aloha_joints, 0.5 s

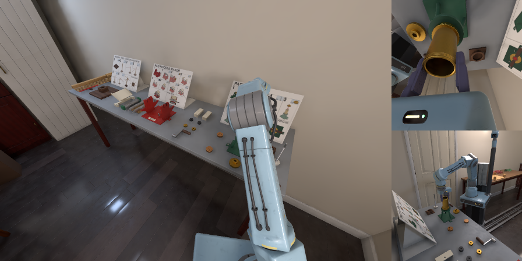R joints -24 42 -44 77 -126 -85 -64, 643 -4 177, 0 0 -100, 93 -38 0, 48. Torso joints 495. Base. Camera 24 195 642, 75 9 -65, 12 -99 0
[-0.420, 0.739, -0.768, 1.348, -2.196, -1.490, -1.122, 0.67, 0.495, 0.000, 0.000, 0.000]

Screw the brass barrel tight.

[-0.488, 0.755, -0.922, 1.421, -2.097, -1.504, -0.301, 0.54, 0.495, 0.000, 0.000, 0.000]
